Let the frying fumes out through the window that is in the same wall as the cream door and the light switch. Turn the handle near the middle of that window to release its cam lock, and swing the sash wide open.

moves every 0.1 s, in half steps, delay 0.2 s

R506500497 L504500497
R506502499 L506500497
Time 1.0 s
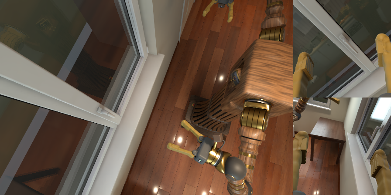C572 R562655393460507409409502540100e658671467 L508652263416507553551543574100e588710202

R506512499e469504498 L504512497e488494502
R504530499e469522498 L504530499e488512502
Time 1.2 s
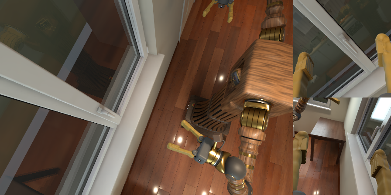C572 R562655393460507409409502540100e658672467 L508652263416507553551543575100e588710202

R504548499e469538498 L504548499e488530502
R504564499e470550500 L506562497e492542501
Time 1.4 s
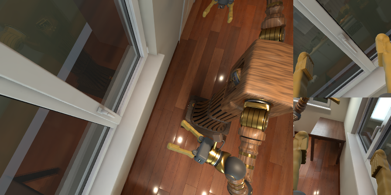C572 R563656393460507409409502540100e658672467 L509653263416507553551543574100e588711202

R504564499e470550500 L506562497e492542501
R506560499e470548500 L506558497e492540499
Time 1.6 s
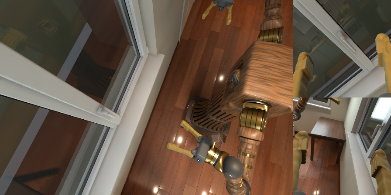C572 R562660393460507409409502540100e658675467 L508657264416507553551543574100e588714202

R506552499e469542498 L504552497e488532500
R506550499e469542498 L504550497e488532500
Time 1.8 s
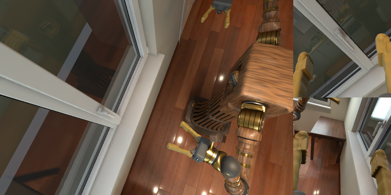C572 R562666393460507409409502540100e658680467 L509662263416507553551543575100e589719202

R504550499e469542498 L504548497e488530500
R504550497e469542498 L504550497e488532500
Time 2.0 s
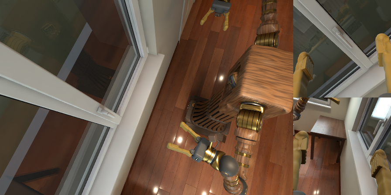C572 R563670393460507409409502540100e658684467 L509666263416507553551543575100e589724202

R504552497e469544498 L504550499e488534500
R506552497e469544498 L504550499e486534500
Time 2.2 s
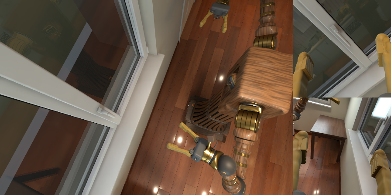C572 R563674393460507409409502540100e658688467 L508670263416507553551543575100e589728202

R506546499e471542496 L504546497e484530500
R506534499e469534496 L506534497e482520500
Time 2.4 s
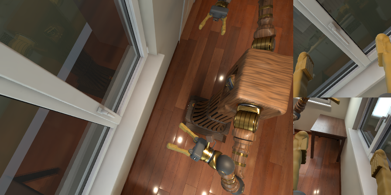C572 R562678393460507409409502540100e658692467 L508675263416507553551543575100e589732202

L506518497
hold
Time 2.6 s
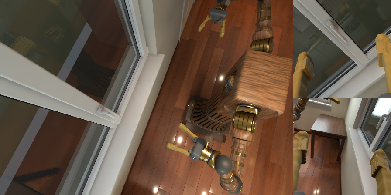C572 R563682393460507409409502540100e658697467 L508678263416507553551543575100e589736202

hold
hold
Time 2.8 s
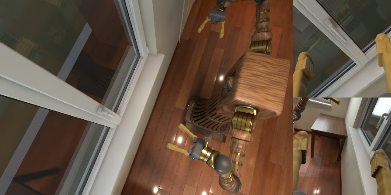C572 R563684393460507409409503540100e658700467 L509680263416507553551543574100e588738202

R504500499 L494500503502498498500
L481504509503494494500
L456510520507488489500
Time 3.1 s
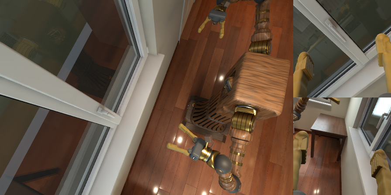C572 R563684393460507409409502540100e658700467 L509680263416507553551543575100e588739202

L433514529510480483500
L410520538513474476500
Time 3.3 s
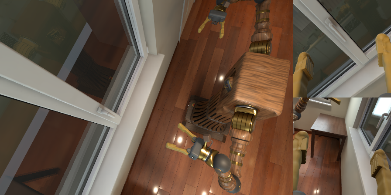C572 R563684393460507409409502540100e658700467 L507681264415508552551542576100e588738202

L393522547514468472500
L384526552516466468500
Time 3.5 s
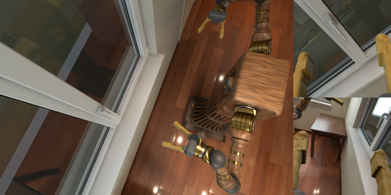C572 R562684393460507409409502540100e658700467 L501682266413511548548537579100e586735202

L378528555516464468500
L378530555518464467500
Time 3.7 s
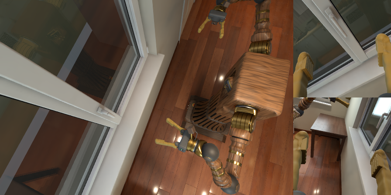C572 R562684393460507409409502540100e658700467 L493684270410516541544530584100e582729203

L378528555518464467500
L378528555518462467500
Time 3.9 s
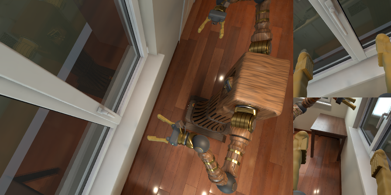C572 R562684393460507409409502541100e658700467 L483686274409523534539523589100e576721206

L380528555516464468500
L388526552514466470500
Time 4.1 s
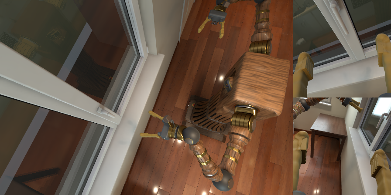C572 R562684393460507409409502541100e658700467 L473688278408530527532515593100e570713210

L401524546515470474500e408432624
L426520534511476478500e424454609
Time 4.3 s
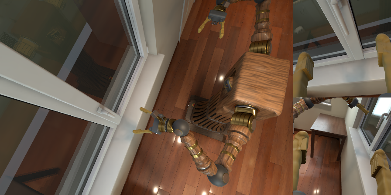C572 R562684393460507409409502541100e658700467 L463690282409537519524509597100e564705217

L449514525508482485500
L474508514
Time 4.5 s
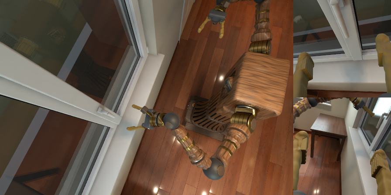C572 R562684394460507409409502541100e658700467 L455692286411543514517504599100e558699224

hold
L500500500502498500500
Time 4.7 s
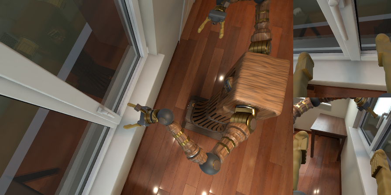C572 R562684393460507409409502541100e658700467 L451694288412546510512501599100e554696230

hold
hold
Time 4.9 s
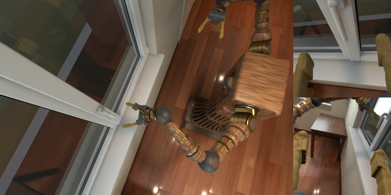C572 R562684394460507409409502540100e658700467 L450694288412547509511501599100e553695232

L504498499
L502500500500500500489
L488512502500500498500
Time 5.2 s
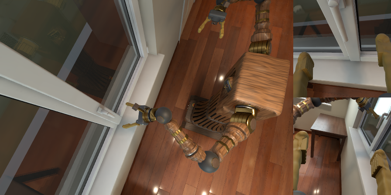C572 R562684393460507409409502540100e658700467 L450694288412547510511500599100e553695232

L466528505499498496465
L437552509499498492500
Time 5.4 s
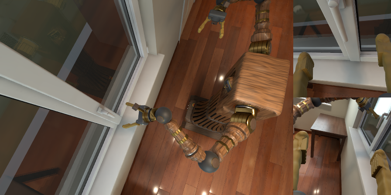C572 R562684393460507409409502540100e658700467 L450694288412547510511500599100e552695232

L413570512499496490470
L403578513499498490500
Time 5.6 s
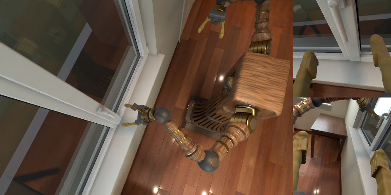C572 R563684393460507409409502540100e658700467 L448695289413548509511500599078e552695233

L405576513499498492488
L420562509
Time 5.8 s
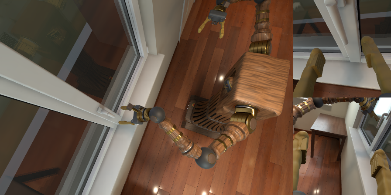C572 R563684393460507409409502540100e658700467 L441700289414550508510500600054e548696237

L442546506500498498460
L466528503500500500460
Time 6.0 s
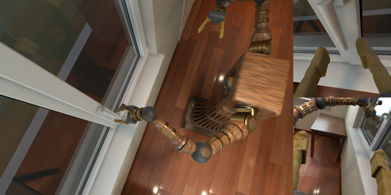C572 R562684393460507409409502541100e658700467 L433706291415553508509500600042e544697243

L484516502500500502468
hold
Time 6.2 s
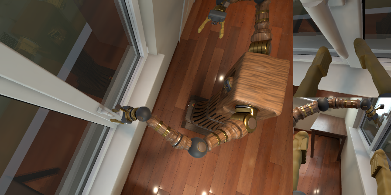C572 R562684393460507409409502541100e658700467 L427711291416554507509500600032e541698248

hold
hold
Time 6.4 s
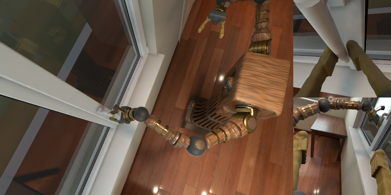C572 R563684393460507409409502540100e658700467 L425712291416553507509500600016e540699250

hold
hold
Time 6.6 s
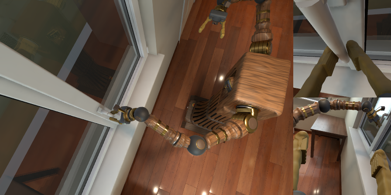C572 R563684393460507409409502540100e658700467 L425712291415553507509500600016e540699250

L499506510509500495500
L505506520521500491500
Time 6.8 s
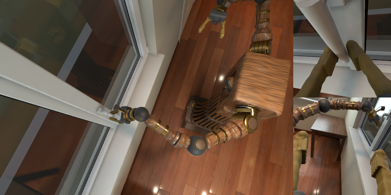C572 R563684393460507409409502540100e658700467 L425712291415553507509500600016e540699250

L508506531534500485500
L514502544544502484500
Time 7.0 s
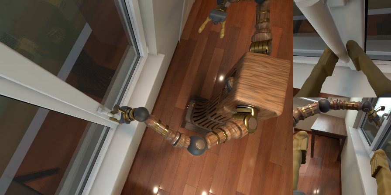C572 R563684393460507409409502540100e658700467 L425712291416553507509500600016e540699250

L520500558550502481500
L523496565552504481500
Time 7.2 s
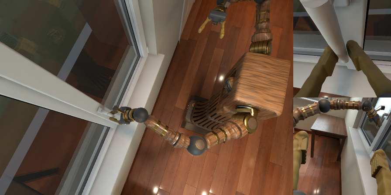C572 R563684393460507409409502540100e657700467 L425712291417555510508493599016e540699250

L523490567554504481500
L523486565554504481500
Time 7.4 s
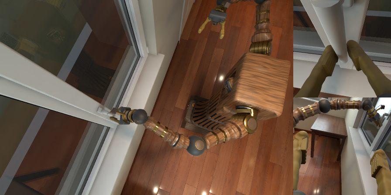C572 R563684392460507409409502540100e657700467 L426712293419557516507481598017e540699250

L523482565554504481500
L523476563554502481500
